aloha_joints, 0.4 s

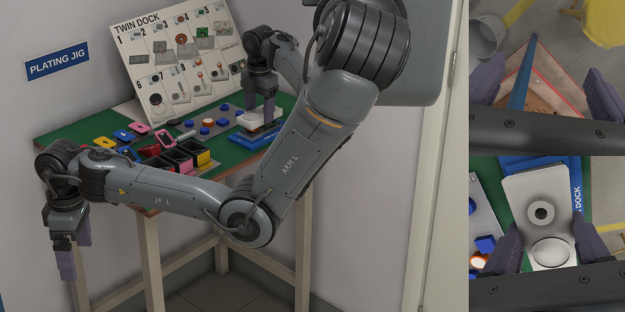R joints 4 -2 69 98 -33 -99 -86, 238 -577 882, 0 -1 -100, -75 66 -1, 57. L joints 22 -6 -15 76 2 -98 15, 540 103 919, 0 0 -100, 0 100 0, 94. Torso joints 567. Base. Camera 111 1174 1783, 10 -86 -51, -99 -10 -3
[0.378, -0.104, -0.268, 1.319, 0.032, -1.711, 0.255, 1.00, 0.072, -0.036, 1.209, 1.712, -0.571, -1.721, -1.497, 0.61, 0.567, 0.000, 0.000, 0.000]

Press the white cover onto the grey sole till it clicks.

[0.378, -0.104, -0.267, 1.319, 0.032, -1.711, 0.255, 1.00, 0.050, -0.026, 1.193, 1.663, -0.575, -1.674, -1.496, 0.50, 0.567, 0.000, 0.000, 0.000]
